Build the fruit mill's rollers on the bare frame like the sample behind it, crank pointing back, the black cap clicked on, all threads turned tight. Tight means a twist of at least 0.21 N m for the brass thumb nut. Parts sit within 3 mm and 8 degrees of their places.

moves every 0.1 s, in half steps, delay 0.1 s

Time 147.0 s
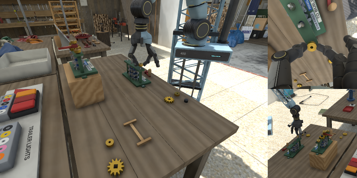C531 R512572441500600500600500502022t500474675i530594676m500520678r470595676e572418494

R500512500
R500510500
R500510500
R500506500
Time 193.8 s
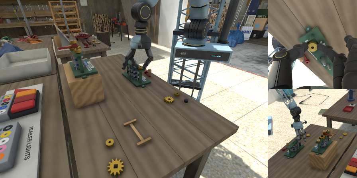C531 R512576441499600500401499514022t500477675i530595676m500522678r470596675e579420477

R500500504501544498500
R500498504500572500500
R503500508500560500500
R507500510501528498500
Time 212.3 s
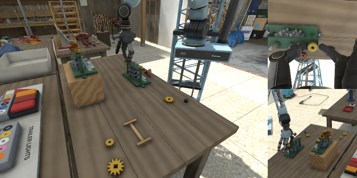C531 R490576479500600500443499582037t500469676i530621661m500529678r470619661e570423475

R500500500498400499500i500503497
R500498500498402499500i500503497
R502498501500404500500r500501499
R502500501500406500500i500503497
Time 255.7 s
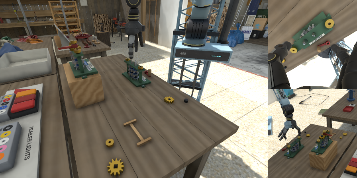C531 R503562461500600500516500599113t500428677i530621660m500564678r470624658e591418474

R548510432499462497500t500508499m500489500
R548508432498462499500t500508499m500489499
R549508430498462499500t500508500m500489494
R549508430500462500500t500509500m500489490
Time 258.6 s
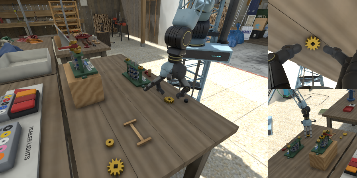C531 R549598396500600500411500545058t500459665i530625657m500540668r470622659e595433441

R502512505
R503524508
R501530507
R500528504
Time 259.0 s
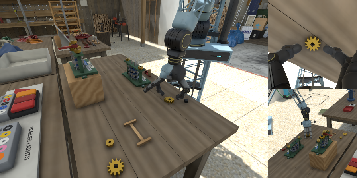C531 R549601396500600500411500545058t500459665i530625657m500540668r470622659e594434440

R501526503
R499522502
R500514500
hold
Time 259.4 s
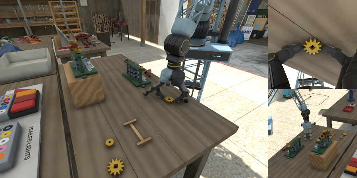C531 R549606397500600500411500545058t500459665i530625657m500540668r470622659e592436436

hold
R500504500t500501497m500498497
R500510500t500505493m500495493
R500512500m500495493
R500512500m500496496
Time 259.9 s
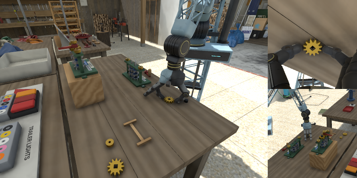C531 R549607397500600500411500545053t500460662i530625657m500537664r470622659e591437436

R500510500m500496498
R499510502t500501500m500501500
Rt500500505i500498501m500496499r500501499
Rt500504504i500495505m500491498r500498502
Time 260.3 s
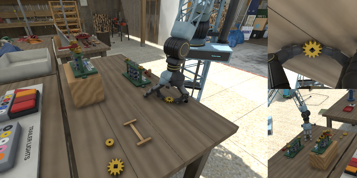C531 R549609397500600500411500545046t500463657i530625657m500533659r470622659e590438434

R500506500t500507503i500493506m500486496r500494505
R500504500502500501500i500492506r500492507
R499488502t500509496i500492506m500486495r500491507
R500464500t500509494i500492506r500491506
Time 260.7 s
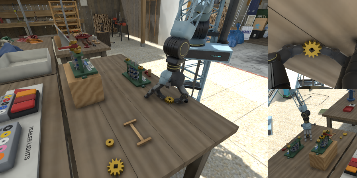C531 R549608397500600500411501545043t500464660i530618662m500531659r470618663e590438435

R499432502t500510494i500492505r500494505
R498406505i500492505r500495503
R489398515500498500500t500508497i500492505r500493504
R480400526i500492505
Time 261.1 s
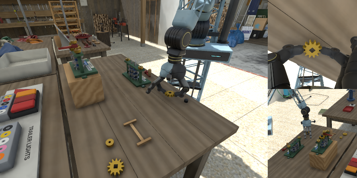C531 R549596397500600500411500545042t500465658i530608669m500531660r470609669e596431443

R468410542500496500500i500492505r500494503
R457422555500494500500i500494503r500495503
R447438568501492498500
R441454577503492499500r500496502
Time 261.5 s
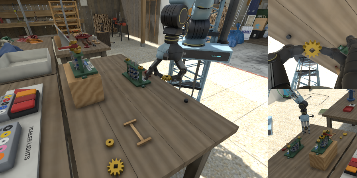C531 R543577405500600499409500542042t500465658i530599675m500531660r470601674e598422460

R440466580502492501500i500498501r500499500
R439470582502492501500
R438472584502492501500i500498501r500498500
R436472583502492501500
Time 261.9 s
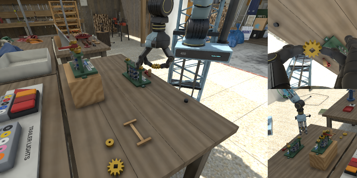C531 R530569421500600500407500537042t500465658i530596676m500531660r470598675e595418472

R437472581500492500500r500497501
R437472581500492500500
R436472583502492501500
R439480582502492501500
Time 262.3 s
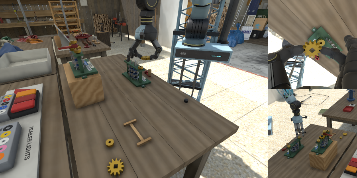C531 R517563438500600499405500531042t500465658i530595676m500531660r470595676e592416480

R445504574502494501500
R452532562502496501500
R470546537502496501500
R488546517
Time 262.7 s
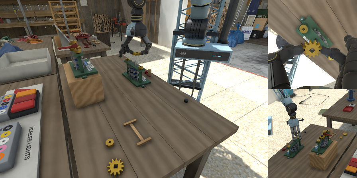C531 R505564454500600499404500527042t500465658i530595676m500531660r470595676e587417481

R498528504
hold
hold
hold
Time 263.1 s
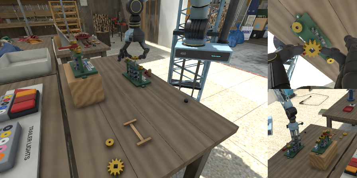C531 R504570456500600500403500526042t500465658i530595676m500531660r470595676e583419477

R499506497
R499512497
R499522497
R498528499
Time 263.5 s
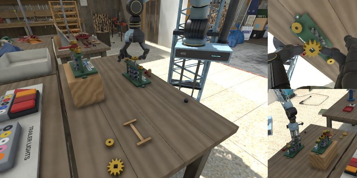C531 R504571456500600500403500526042t500465658i530595676m500531660r470595676e582419476

R500532500
R500532500
R500528500
R500524500
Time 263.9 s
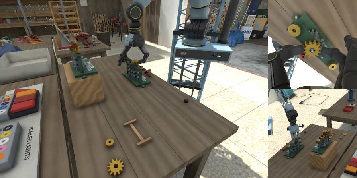C531 R503578455500600500403500526042t500465658i530595676m500531660r470595676e578421472

R502514501
hold
hold
R500500500
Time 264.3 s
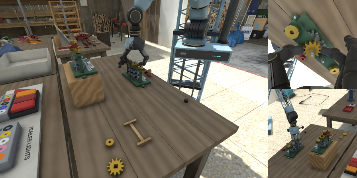C531 R504581456500600500403500526042t500465658i530595676m500531660r470595676e576423470

Rt500506497m500489497
R500496500t500502499m500496499
R500490500t500499500m500501500
R500486500
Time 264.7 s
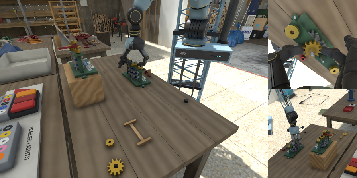C531 R503581455500600500403500526044t500465658i530595676m500532660r470595676e576423470

R500482500t500499500
R500468500t500499500m500500499
R500448496t500497501i500510495m500503501r500510495
R498424479t500494507i500517490m500507507r500517491
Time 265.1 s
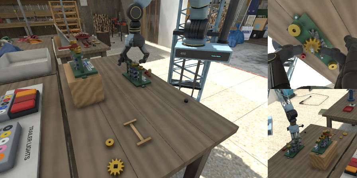C531 R504575455500600500403500526046t500464658i530596676m500533660r470595676e579421473

R496412461t500496506i500517490r500517490
R494426431i500516489m500504505r500516489
R491450408i500513490r500513490
R488482389i500510492r500510492
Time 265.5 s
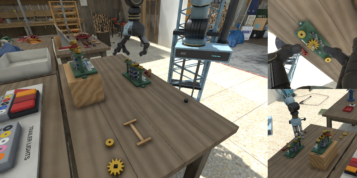C531 R503560445499600500403499526058t500459664i530617664m500540667r470616664e587417479

R488502385r500506495
R488514385500498500500e483530420
R488518385t500499500
R490518386498498499500
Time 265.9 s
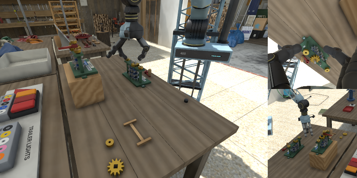C531 R500560422500600501403500525057t500459665i530624657m500540667r470624657e585422466

R490518386
R490518386
R488518385
R487518387499498502500
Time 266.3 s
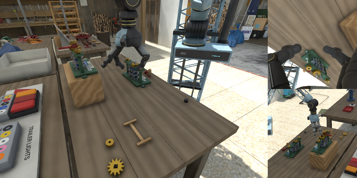C531 R498564398500600501403500525058t500458665i530624657m500540667r470624657e581430450

R487518387
R490518386
R490518386
R489518388497498501500
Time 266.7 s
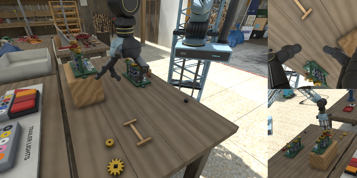C531 R496567375500600501403500524058t500458665i530624657m500540667r470624657e577440436

R490518386
R490518386
R487518387
R487516387
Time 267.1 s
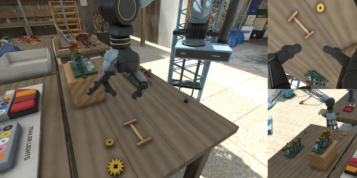C531 R494571351500600501403500523058t500458665i530624657m500540667r470624657e573453423

R487518387498498499500
R491518388
R489522392
R489532403
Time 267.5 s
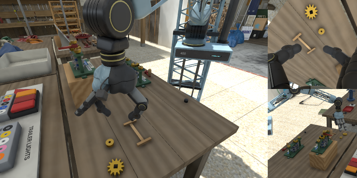C531 R492575328501600501403500523058t500458665i530624657m500540667r470624657e567471411

R491544413497498501500e453604468
R492562426e448602479
R491578443e455602482
R493584462e473586486
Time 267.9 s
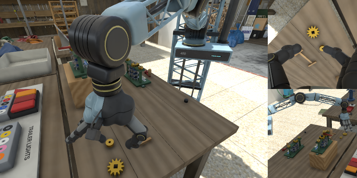C531 R491585310500600501402500522058t500458665i530624657m500540667r470624657e558494403

R497574481
R499546493
hold
hold
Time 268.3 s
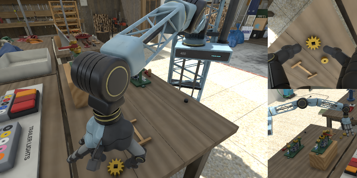C531 R490598307500600500402500522058t500458665i530624657m500540667r470624657e554508401

hold
hold
R498514505
R498524510
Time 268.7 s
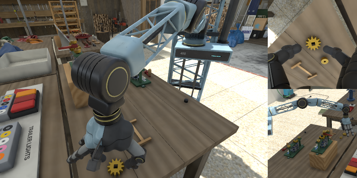C531 R490598307500600500402500522058t500458665i530624657m500540667r470624657e554508401

R498530510
R498526504
R500524500
R500522500
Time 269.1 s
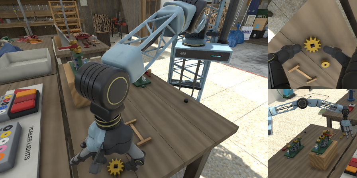C531 R489604308500600500402500522058t500458665i530624657m500540667r470624657e554508401

R500514500
hold
hold
hold
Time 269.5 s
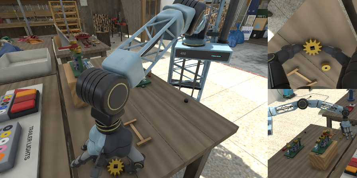C531 R489606308500600500402500522058t500458665i530624657m500540667r470624657e553510400

R500504500t500504495m500496495
R500508500t500505493m500495493
R500512500m500495494
R500512500m500496497
R500510500t500501499m500496499
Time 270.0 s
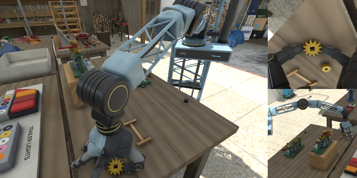C531 R489608308500600500402500522048t500463659i530624657m500535661r470624657e553511400

R499508502t500501500m500501500
Rt500500504m500498500
Rt500503503i500498502m500493498r500496504
Rt500507502i500494505m500487496r500493506
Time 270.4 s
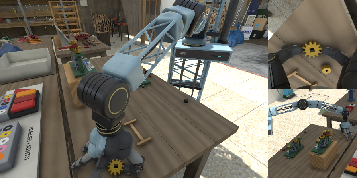C531 R489609308500600500402500522046t500463658i530624657m500533660r470624657e553511400

R500504500t500508500i500491508m500485494r500493506
R499484502t500508498i500492507m500485495r500492506
R499460502t500509496i500492506r500492506
R501424503t500509495i500492506r500492506
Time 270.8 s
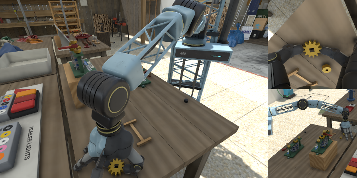C531 R490608308501600500402500522043t500464660i530617663m500531659r470617663e553510400

R500400509i500495504r500492505
R501392522500498500500r500492505
R503398543500494500500r500492505
R504414563502490501500i500499500r500492504e534388533
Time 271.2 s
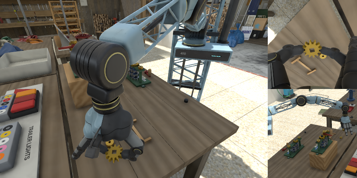C531 R489590310500600500402500522042t500465658i530608670m500531660r470607670e555498403

R505430581502490501500e535386540
R506452595501488498500i500497502r500496502e531390549
R504466607501486498500i500494503r500495502
R504476612502486501500
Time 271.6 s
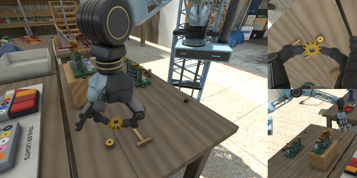C531 R491575326500600499401500514042t500465658i530607671m500531660r470599675e562474412

R505480610502486501500
R505482610503484499500i500496502
R504482612503484499500i500495502
R507482611503486499500
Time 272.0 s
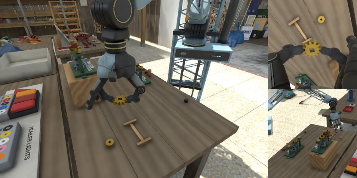C531 R491571348500600499400500503042t500465658i530600674m500531660r470595676e566455425

R508480609501486498500
R505482610500486500500i500498501
R504482612502486501500
R507482611503484499500
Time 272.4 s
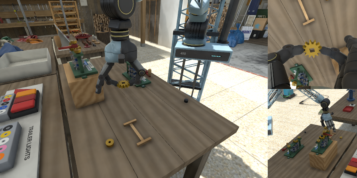C531 R493568371500600499400500492042t500465658i530596676m500531660r470595676e569442439

R507482611503484499500
R504482612503486499500
R504480612503486499500
R505482610501486498500
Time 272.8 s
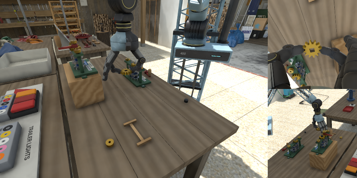C531 R494564394499600500402499481042t500465658i530595676m500531660r470595676e572431453

R505482610500486500500
R507482611502486501500
R508480609503484499500
R505482610501484498500
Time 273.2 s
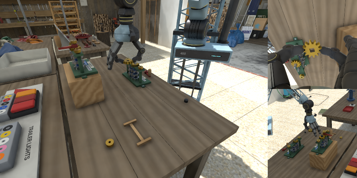C531 R495561417499600499404499471042t500465658i530595676m500531660r470595676e575424467

R505482610501486498500
R507482611503486499500
R508484609503486499500
R506498608502486501500
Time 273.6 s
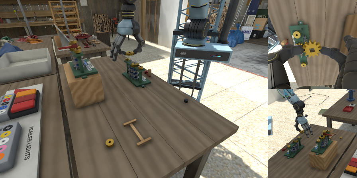C531 R496557440500600499408500461042t500465658i530595676m500531660r470595676e580418481

R505518605500486500500
R504548583501488498500
R502572560503492499500
R502574534
